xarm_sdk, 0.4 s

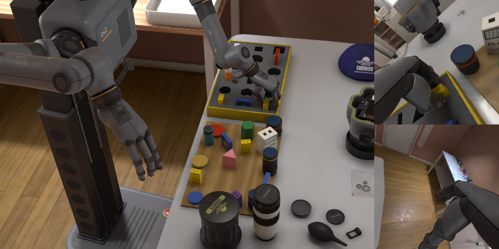R 421 -477 600, -1 0 -100, 87 -50 -1, 96, tips 17 -13 122, 29 106 123, 6 107 125, -18 107 121. L 507 343 71, 2 0 -100, -100 -8 -2, 19, tips 16 -27 123, 25 -63 124, 6 -63 124, -14 -43 57. Base. Camera 895 -1243 1517, -30 66 -69, 93 35 -7
right.set_servo_cartesian([420.7, -477.0, 600.0, -179.6, 0.2, 60.2])
right.set_gripper_position(850)
right.move_thumb(16.9, -12.7, 121.9)
right.move_index(29.1, 106.0, 123.5)
right.move_middle(5.6, 107.0, 124.6)
right.move_ring(-18.0, 106.8, 121.1)
left.set_servo_cartesian([507.1, 343.1, 71.3, -178.9, -0.2, -85.5])
left.set_gripper_position(170)
left.move_thumb(16.4, -27.2, 123.3)
left.move_index(25.0, -63.3, 124.1)
left.move_middle(5.6, -62.6, 124.3)
left.move_ring(-13.5, -42.7, 56.6)
base.move(0.0, 0.0, 0.0)

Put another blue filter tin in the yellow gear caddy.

right.set_servo_cartesian([420.4, -476.9, 600.1, -179.6, 0.2, 60.2])
left.set_servo_cartesian([506.6, 341.7, 89.7, -178.9, -0.1, -85.5])
left.set_gripper_position(237)
left.move_thumb(16.4, -24.7, 123.3)
left.move_index(25.1, -68.5, 124.1)
left.move_middle(5.6, -68.3, 124.3)
left.move_ring(-13.5, -41.1, 62.7)
